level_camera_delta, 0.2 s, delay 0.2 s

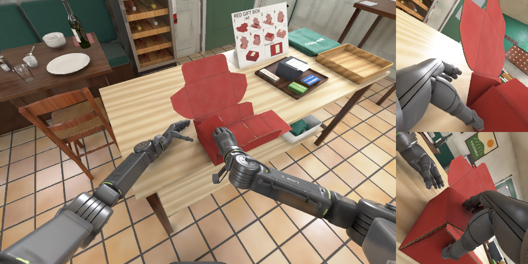R 83 550 394, 8 85 52, -41 -45 79, 81, tips 13 -7 103, 18 89 104, 3 89 105, -11 90 102, -23 87 86. L -36 593 497, 97 17 15, 15 0 -99, 81, tips 13 11 103, 18 -89 104, 3 -90 105, -11 -90 102, -24 -88 86. Base. Head 0 50. Camera 1418, 0 77 64, 100 0 0

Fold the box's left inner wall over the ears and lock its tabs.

R500501500500500500500t500502501i500500500m501497501r500500500l500501500 L540497478500503506500t500500500i500500500m500500499r500500500l500501500 B500500500
